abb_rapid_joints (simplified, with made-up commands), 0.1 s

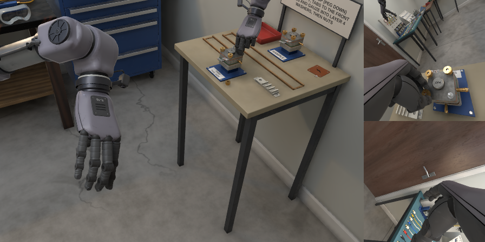R joints -17 26 135 159 94 -157, 338 -368 291, -13 -48 -87, 90 -41 10, 96, tips 15 -12 123, 26 105 124, 5 106 125, -16 106 122, -40 102 103. L joints 0 43 63 82 -84 -116, 291 514 102, 1 0 -100, -3 100 0, 10, tips 15 -35 124, 22 -59 126, 5 -60 125, -12 -42 56, -28 -39 51. Torso joints 734. Base. Camera 700 -662 797, -37 65 -66, 86 52 3
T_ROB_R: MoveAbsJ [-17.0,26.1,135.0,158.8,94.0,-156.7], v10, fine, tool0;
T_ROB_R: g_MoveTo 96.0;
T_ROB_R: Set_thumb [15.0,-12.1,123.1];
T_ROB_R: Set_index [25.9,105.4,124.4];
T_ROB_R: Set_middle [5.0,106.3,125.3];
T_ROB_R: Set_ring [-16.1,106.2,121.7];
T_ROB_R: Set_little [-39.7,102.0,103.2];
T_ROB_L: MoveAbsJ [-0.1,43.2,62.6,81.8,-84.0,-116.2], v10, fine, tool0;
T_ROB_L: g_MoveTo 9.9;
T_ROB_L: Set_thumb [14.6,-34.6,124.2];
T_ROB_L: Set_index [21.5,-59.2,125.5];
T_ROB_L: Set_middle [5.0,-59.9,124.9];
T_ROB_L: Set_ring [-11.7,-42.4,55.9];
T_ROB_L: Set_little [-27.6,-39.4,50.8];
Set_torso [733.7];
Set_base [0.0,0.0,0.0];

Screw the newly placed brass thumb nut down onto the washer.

T_ROB_R: MoveAbsJ [-17.0,26.4,135.0,159.1,94.2,-156.5], v20, fine, tool0;
T_ROB_R: Set_thumb [15.0,-12.0,123.1];
T_ROB_L: MoveAbsJ [10.5,36.3,54.8,61.3,-100.5,-140.5], v1000, fine, tool0;
T_ROB_L: g_MoveTo 0.0;
T_ROB_L: Set_thumb [18.4,-63.8,111.1];
T_ROB_L: Set_index [20.6,-43.5,119.5];
T_ROB_L: Set_middle [5.0,-45.7,118.2];
T_ROB_L: Set_ring [-11.6,-42.4,55.8];
T_ROB_L: Set_little [-27.4,-39.4,50.7];
